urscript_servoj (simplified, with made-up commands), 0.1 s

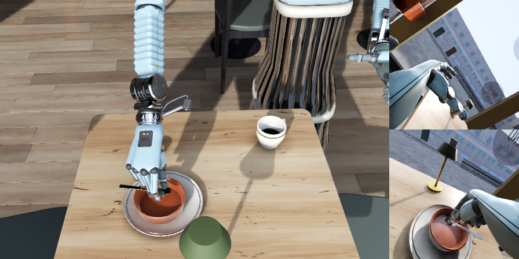R joints 37 62 -72 56 -54 2 159, 568 -450 73, 1 19 -98, 98 -17 -2, 0, tips 19 75 127, 17 100 127, 6 62 81, -10 65 58, -21 63 51. L joints -24 17 -23 114 2 12 100, 389 60 272, 34 -93 15, -94 -34 -2, 108, tips 16 -23 126, 25 -155 127, 7 -155 127, -11 -156 122, -28 -156 103. Torso joints 512. Camera 1153 -354 826, -72 -1 -69, 1 100 -3
right: servoj([0.6420, 1.0796, -1.2627, 0.9766, -0.9412, 0.0308, 2.7837])
right: rq_move(255)
right: set_thumb([0.019, 0.075, 0.127])
right: set_index([0.017, 0.100, 0.127])
right: set_middle([0.006, 0.062, 0.081])
right: set_ring([-0.010, 0.065, 0.058])
right: set_little([-0.021, 0.063, 0.051])
left: servoj([-0.4178, 0.3050, -0.3990, 1.9981, 0.0328, 0.2088, 1.7527])
left: rq_move(0)
left: set_thumb([0.016, -0.023, 0.126])
left: set_index([0.025, -0.155, 0.127])
left: set_middle([0.007, -0.155, 0.127])
left: set_ring([-0.011, -0.156, 0.122])
left: set_little([-0.028, -0.156, 0.103])
set_torso([0.512])

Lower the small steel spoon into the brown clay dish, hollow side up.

right: servoj([0.6433, 1.0377, -1.2780, 0.9244, -0.9363, 0.0085, 2.7805])
right: set_thumb([0.018, 0.090, 0.121])
right: set_index([0.020, 0.082, 0.120])
right: set_middle([0.007, 0.063, 0.075])
left: servoj([-0.4171, 0.3058, -0.3993, 1.9969, 0.0333, 0.2110, 1.7534])
